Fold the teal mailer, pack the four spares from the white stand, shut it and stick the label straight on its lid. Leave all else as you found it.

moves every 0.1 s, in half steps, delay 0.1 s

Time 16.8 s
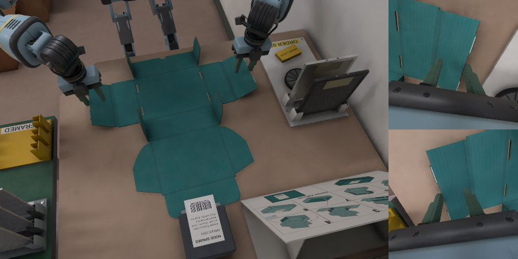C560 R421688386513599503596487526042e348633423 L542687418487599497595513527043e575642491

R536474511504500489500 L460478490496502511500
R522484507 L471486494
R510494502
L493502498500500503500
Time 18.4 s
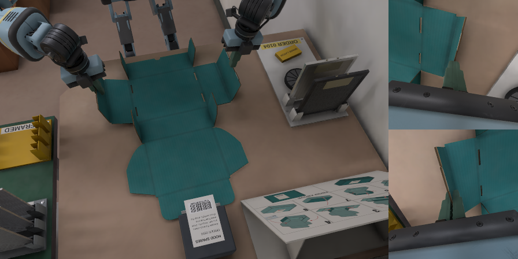C560 R426679387517599505595483527002e350631422 L531678415483598496595517526000e571640485

R549434513494500518500 L451434487504500483500e464440446
R558444515496500520500 L444444485504500480500e458424446
R563458517496500520500 L437456483506500482500e450426445
R565468520494500518500 L433466481504500483500e443438449
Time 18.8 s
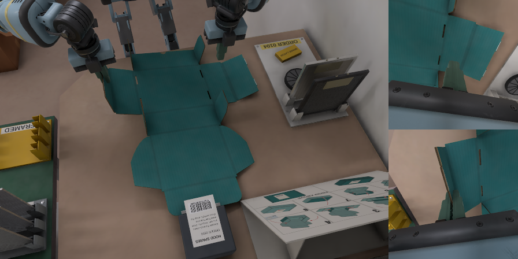C560 R435666389505600502596495526002e362622416 L519665411495600499596505527000e563629474

R561480519496500514500 L439480484504500486500e442452458
R553488515498498510500 L450490488502500490500e450468467
R524498506498498504500 L478498493
R493504498500498497500 L507502502500500503500
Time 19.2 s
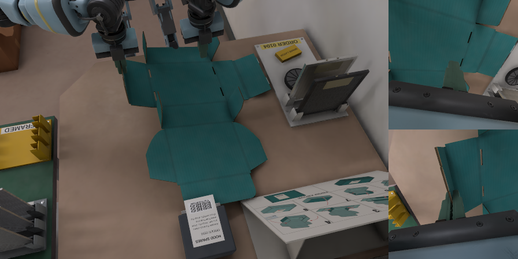C560 R448661393494600499596506526002e378617413 L506660408506600502596494527000e552618465

R468506491502500490500 L532506509498500510500
R454514487502500487500 L545516512496500514500
R449518486504500486500 L550520512495500515500
R451518487504500486500 L547518512495500515500
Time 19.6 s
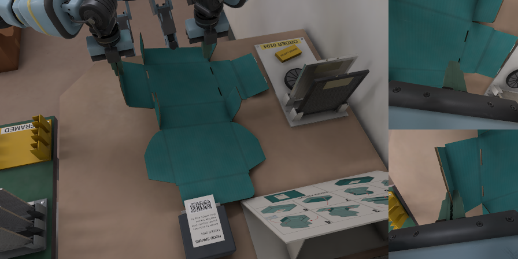C560 R443663391500600500596500527002e371620414 L511661409501600501596499527000e557620469

R469512492 L530510511498500510500
hold
hold
hold
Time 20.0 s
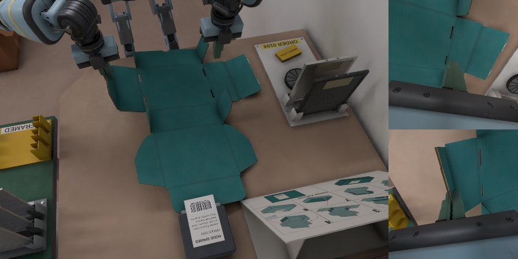C560 R436665390507600502596493527002e362623416 L518664411493600498596507527000e564623474

R481514493502500496500 L540518510500500503540
R461528489502500493500 L582534521500500503540
R455540488501502492500 L603542527500500503540e558518566
R462546490502502493500 L595544527498500504527e548514559
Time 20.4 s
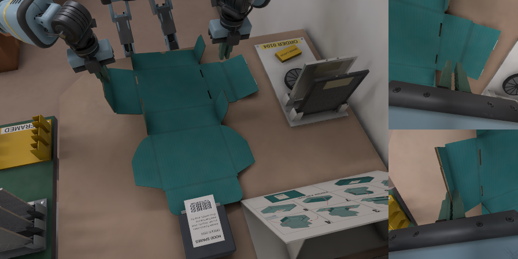C560 R432668388509600503596490527002e358625418 L526667413492600498596508527015e569626480

R468552491502500490500 L574564521
R474550491504500489500e466520519 L549578513500500503500
R482544494503500492500e478516514 L525556507
R490534498502502496500e487512509
